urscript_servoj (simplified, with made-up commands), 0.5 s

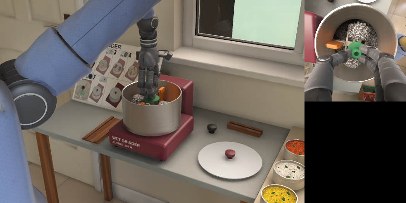R joints 8 128 -33 119 -56 22 -22, 415 -729 212, -5 -1 -100, -68 73 2, 17, tips 0 -20 176, 15 20 178, -15 19 178. Torso joints 598. Base. Camera -814 -158 867, 81 -38 -46, -43 -90 -2
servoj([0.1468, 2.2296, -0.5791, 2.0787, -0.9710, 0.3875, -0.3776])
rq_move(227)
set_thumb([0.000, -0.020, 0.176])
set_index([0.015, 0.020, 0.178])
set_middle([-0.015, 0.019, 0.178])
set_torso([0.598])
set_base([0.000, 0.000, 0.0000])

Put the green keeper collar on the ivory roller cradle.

servoj([0.1398, 2.2127, -0.5864, 2.0793, -0.9642, 0.3657, -0.3759])
rq_move(252)
set_thumb([0.000, -0.011, 0.173])
set_index([0.015, 0.014, 0.175])
set_middle([-0.015, 0.012, 0.175])
set_base([0.000, 0.000, -0.0001])
